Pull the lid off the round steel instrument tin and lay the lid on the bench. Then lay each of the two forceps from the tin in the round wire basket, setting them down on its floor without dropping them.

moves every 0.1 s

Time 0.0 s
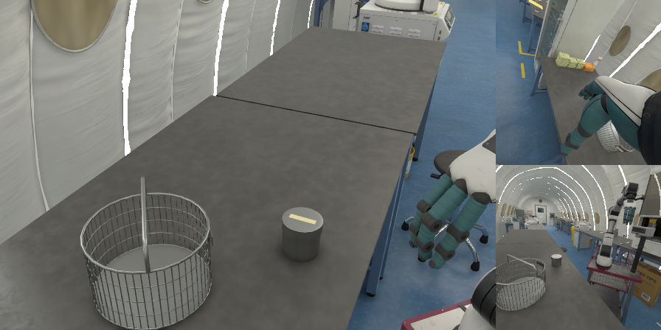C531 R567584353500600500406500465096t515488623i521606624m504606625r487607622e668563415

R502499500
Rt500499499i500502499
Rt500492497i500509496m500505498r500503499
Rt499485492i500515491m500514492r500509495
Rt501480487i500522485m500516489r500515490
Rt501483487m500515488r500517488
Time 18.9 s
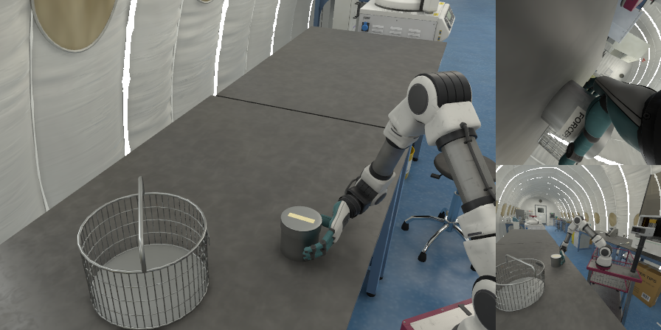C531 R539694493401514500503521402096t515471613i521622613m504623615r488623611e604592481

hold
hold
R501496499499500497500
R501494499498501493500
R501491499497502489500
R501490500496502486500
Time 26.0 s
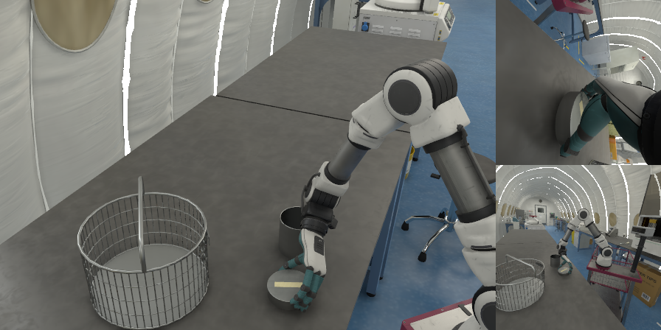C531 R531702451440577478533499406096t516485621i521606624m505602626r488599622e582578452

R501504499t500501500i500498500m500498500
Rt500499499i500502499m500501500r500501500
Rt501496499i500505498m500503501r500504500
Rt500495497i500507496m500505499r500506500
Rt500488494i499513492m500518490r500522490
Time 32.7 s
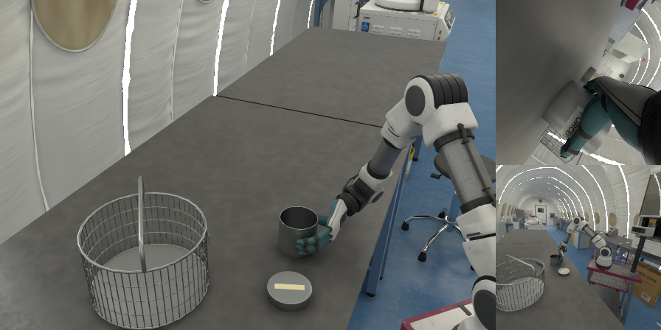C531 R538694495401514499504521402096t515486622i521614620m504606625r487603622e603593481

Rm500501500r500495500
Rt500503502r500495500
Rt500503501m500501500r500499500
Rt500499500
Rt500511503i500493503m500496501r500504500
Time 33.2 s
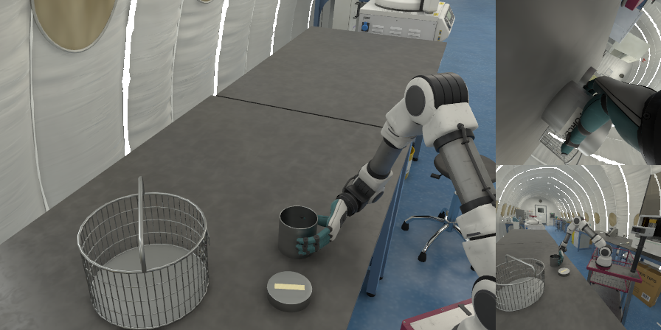C531 R538694496401514500503521402096t515488623i521614620m504607625r487600621e603593481

Rt500524504i499486504m500492501
Rt501534504i499482505m500489501
Rm500489501
Rt500531502i500484504m500485500r501494501
Ri500483505
hold
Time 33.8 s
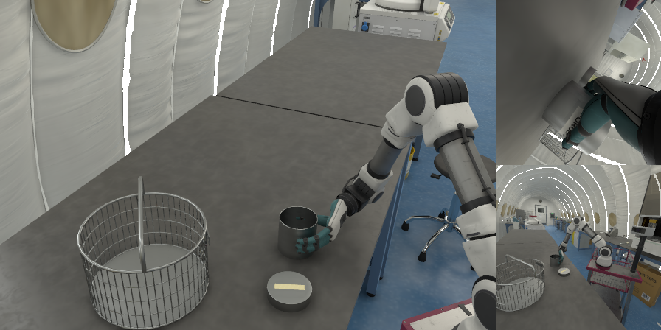C531 R538694495401514499504521402096t515495625i521608622m504604625r487601622e603593481

R501497500r500496501
R500490501498501499500
R499484502496502498500
R497485503492504496500
R494489506488506494500
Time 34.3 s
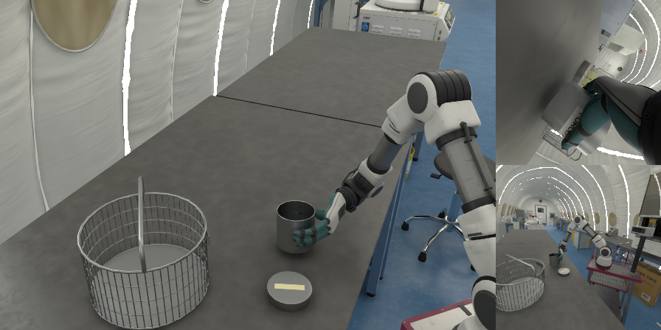C531 R536690497402520502500511401096t516494625i521607623m504604625r488601622e603591479

R493492507486507493500
R493492508485507492500
R493491508485507492500t498532502i499485504m501487501
R492491508485507492500
R493492508485507492500
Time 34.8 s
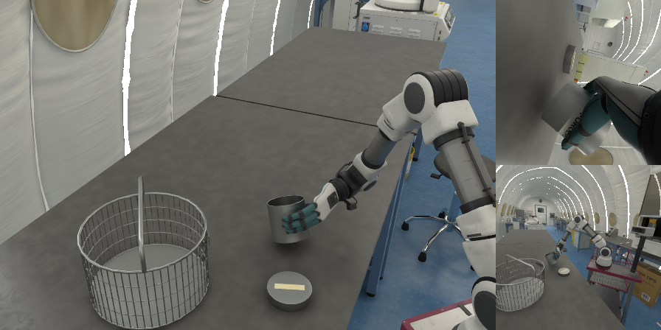C531 R532687502407537507486484402096t516494625i521607623m504604625r488601622e600590478

R493492508486507492500
R493492508486507492500
R493492508485508492500
R493493509485507493500
R493494509485507493500
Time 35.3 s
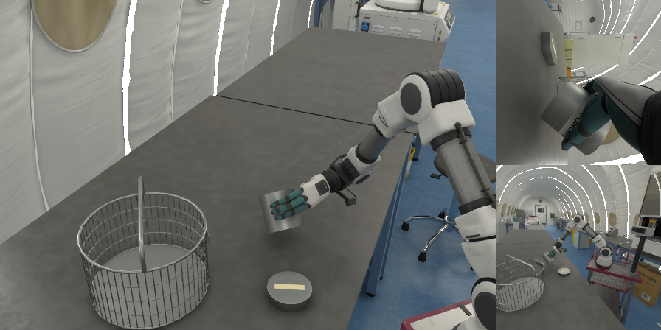C531 R527685507415553506469461413096t516494625i521607623m504604625r487601622e598589476

R494497508484506495500
R494498507483506496500
R495500507483506497500
R495500506483505498500
R495500507483505498500
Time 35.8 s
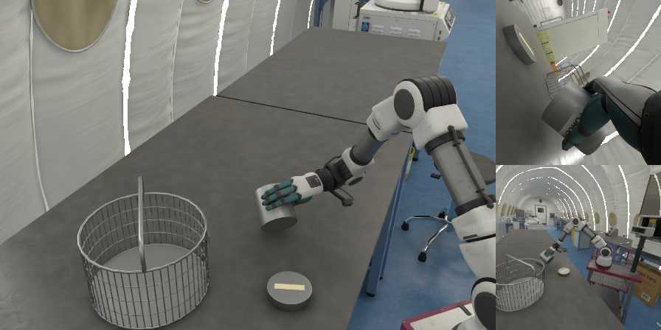C531 R524686511420560496457439433096t515494625i521607623m504604625r487601622e596594480

R495501507483506497500
R495501507482506497500
R495501507483506498500e502512510
R495500507483506498500
R495500507483505497500t499532502i500486503m500486501
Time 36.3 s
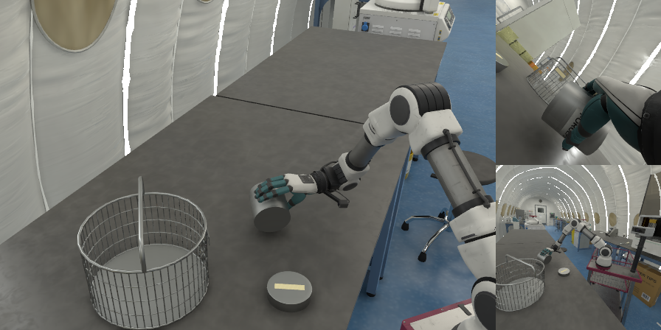C531 R520688515423562484447424463096t515494625i521607623m504604625r487601622e596600484

R494501507483505497500
R495501506483506498500
R495501506483506498500
R495500506485505498500
R497500504488504498500
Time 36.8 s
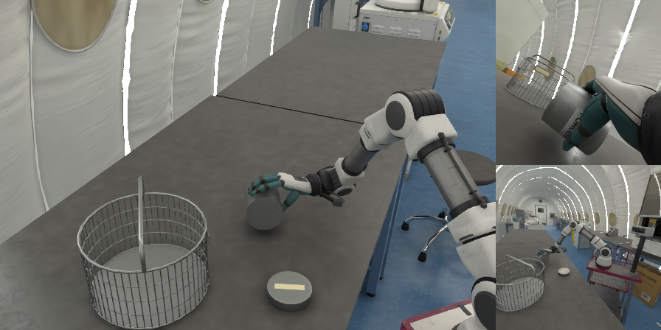C531 R516689518424559473440420492096t514494625i522606623m504604625r487601622e596604487

R499499502490503499500
R500498498493501499500
R501498496495501500500t501532502i499488503
R501498494496501500500
R501498494496500500500
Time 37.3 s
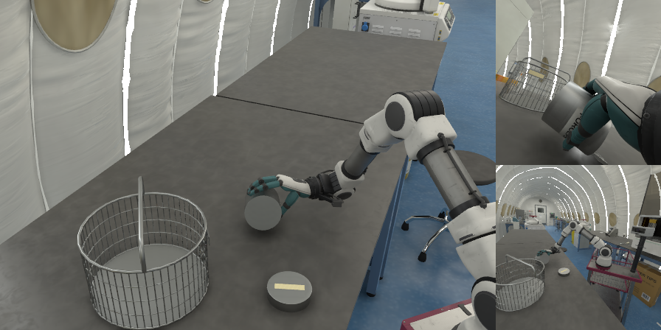C531 R516690516424557468439421503096t514494625i521606623m504603625r487601622e596605487

R501497494496499501500
R501497494496500501500
R501498493495500500500t502532502
R502498493495500500500
R502498494496500500500
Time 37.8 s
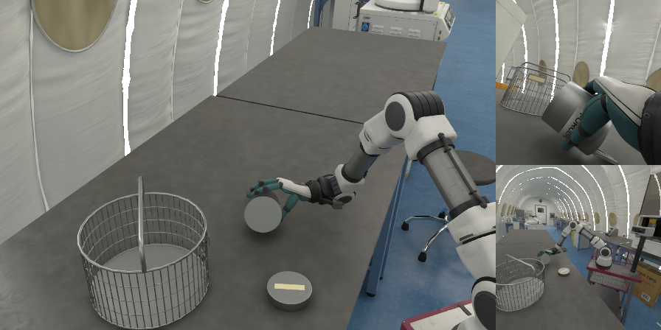C531 R516690513424554463439421510096t515494625i521606623m504603625r487601622e596605488

R501497494496500500500
R501497494495500500500
R502498494495500500500
R502498493495500500500
R501498493496500501500
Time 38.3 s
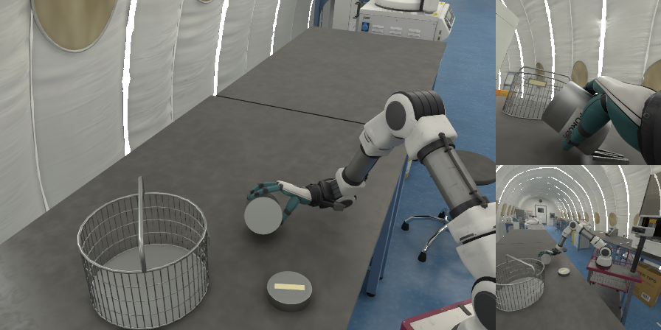C531 R516690509424550458439423517096t515494625i521606623m504603625r487601622e596605487

R501497494496500501500
R501498494495500500500
R501498493495500500500
R501498494496500500500
R502497496t502532502i499489503r499497500
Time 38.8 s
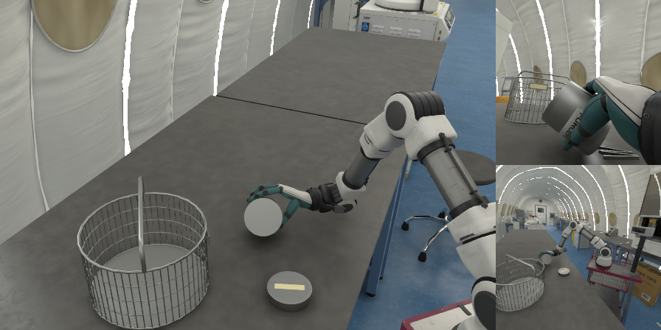C531 R516690506424547454439424523096t515494625i521606623m504603625r487601622e596605488

hold
hold
R501498500
R501498499499500500500
R501498497497500500500
R501498495496500501500
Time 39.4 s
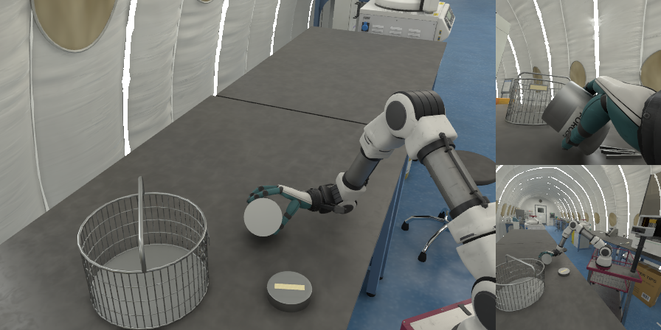C531 R516690505424546453439425525096t516494625i520607623m503604625r486601622e596605487

R502498494496500501500
R502498493496500500500
R501497494496500500500t500531502i500489503m502485501
R501497495496499500500
R502498496
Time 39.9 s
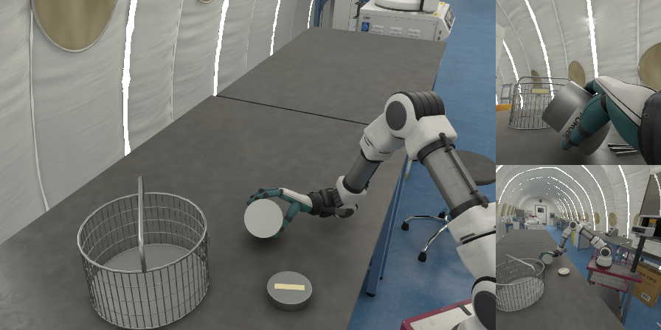C531 R516689502425542449439427530096t515494625i521607623m504604626r486601622e596605488

R501498498499500500500
hold
hold
R502495495504500500500
R502492490508500501500
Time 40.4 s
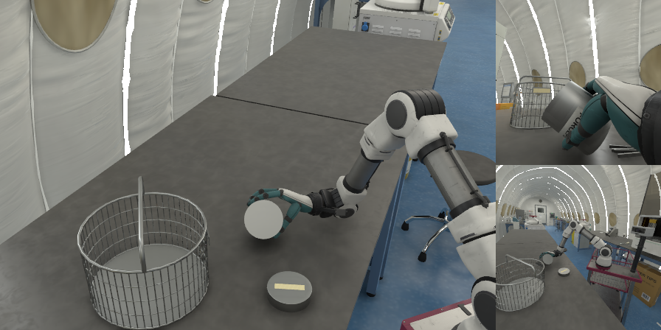C531 R516689501425544451439426528096t515494625i521607623m504604626r486601622e596604487

R502490487512499501500
R503490488515498501500
R505491492517497502500
R507494496517496503500
R507496497517496503500
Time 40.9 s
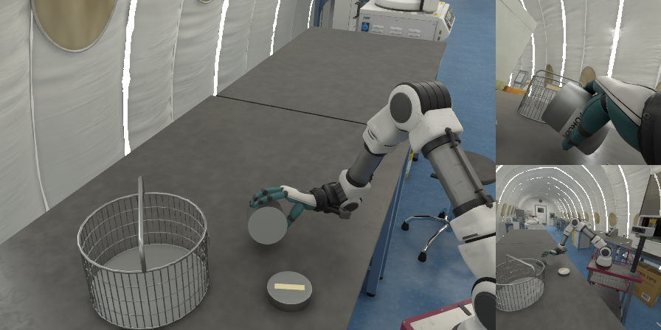C531 R518686497425554462442419501096t515494625i521607623m504604626r486601622e596598482

R507496498517496503500t500531502i500490503m500485501r501497501
R508495498517495503500
R508495498517495503500e504495497
R507496497517495503500
R507496498517496503500
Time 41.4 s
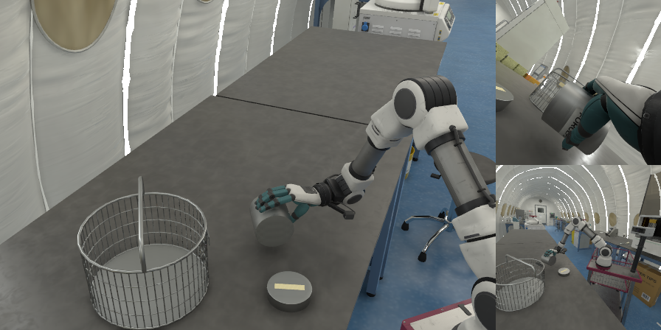C531 R521685496424560475448420470096t515494625i521607623m504604626r487601622e597594480

R507496498518496503500
R508496497517495503500
R508496498517495503500
R508496498517496503500
R508496497517496503500
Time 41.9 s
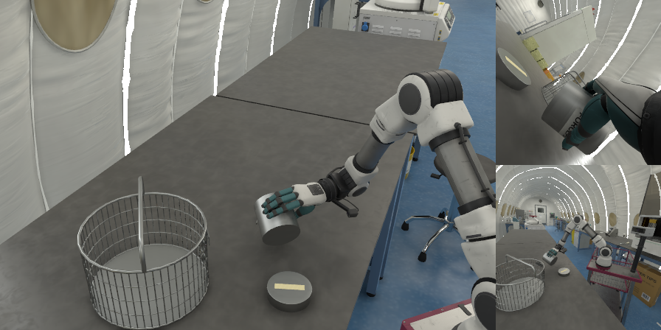C531 R525684496421561489456432441096t515494625i521607623m504604626r487601622e597590476

R507496497517496503500
R507496498518495503500
R508497498517495503500
R508498497516495503500
R508499497516495505500i499491503m500484501r501496501
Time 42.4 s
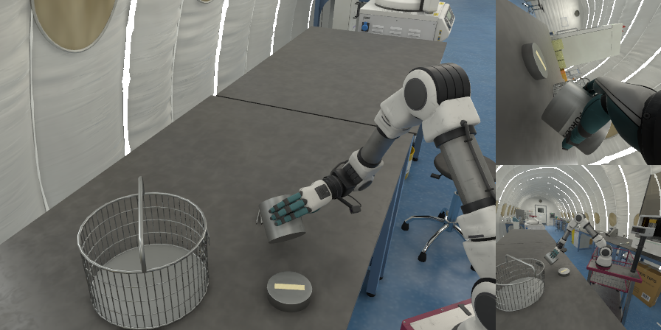C531 R528684495418557501467453418096t515495625i521607623m504604626r487601622e598585472

R509502497516494507500
R510503498515494508500
R510504498515494508500
R510504497515494508500
R510504497515494508500
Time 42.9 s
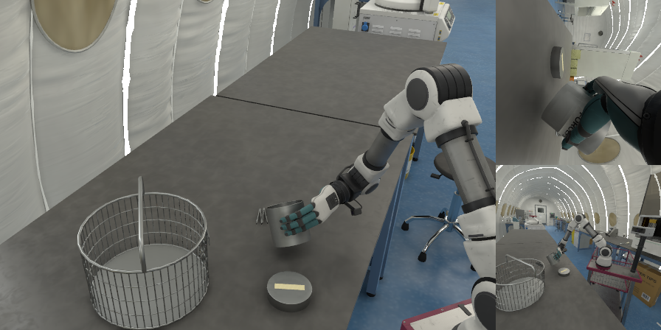C531 R532686494410542506482476405096t516495625i521608623m504604626r487601622e600586474

R510504498515493508500
R510504498514493508500
R510504498514494508500e507505507
R510504498515494509500
R509504498514494508500t498531502r500497500
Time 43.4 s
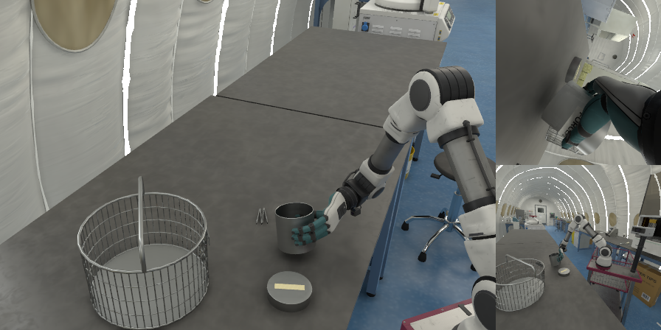C531 R537689494403525504497502400096t516495625i521608622m504604626r487601622e603588477

R509504498513494508500
R508503498512495507500
R506503499510496505500
R505504499507497503500t497530502r500496501
R503506499503498502500
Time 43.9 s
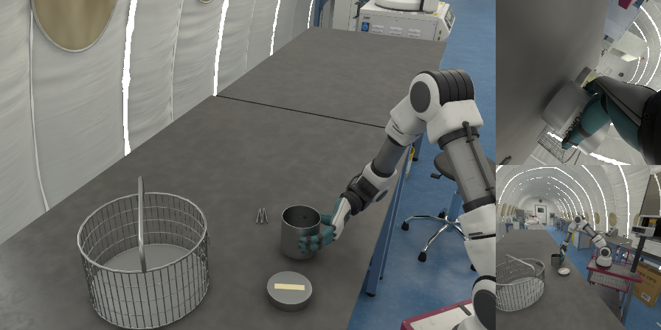C531 R540692493401514500503520402096t516495625i521608622m504604626r487601622e604590479

R502508499501499501500t498523502i500493502m500488501r500497501
Rt499508502i500498501m500496501r500499500
Rt500499500i500501499m500501500r500501500
Rt500497499i500503498m500503498r500503500
Rt500497499i500505497m500505497r500504500
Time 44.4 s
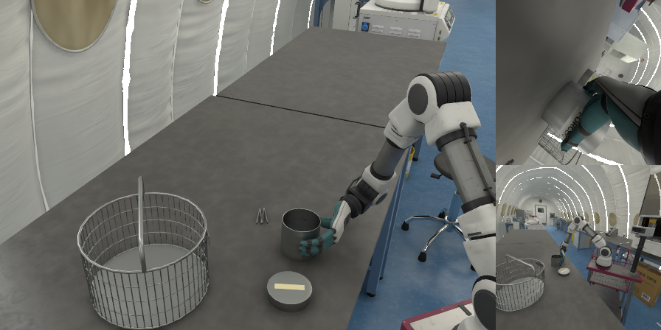C531 R540694493401514499504520402096t516492624i521610621m504606625r487603622e604592481

Rt499486494i500517488m500513492r500518491
R501499500t500477487i500513491m500514491r501521488
Rt502481489i500508494
Rt499490493m500508495
Rr500502498
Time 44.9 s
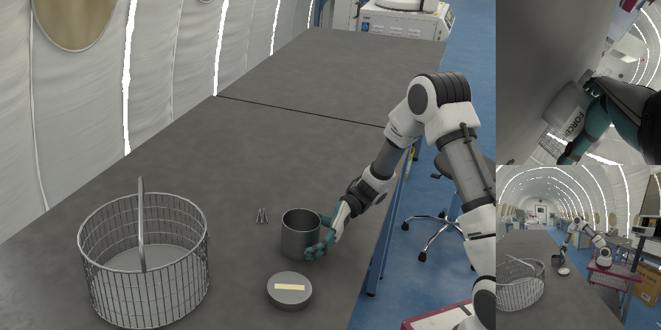C531 R540694493401514499504520402096t516470613i521624612m504622615r488625610e604592481

Rm500503498
hold
hold
R509490499499501497500
R518481499498501494500
R526471499496501490500
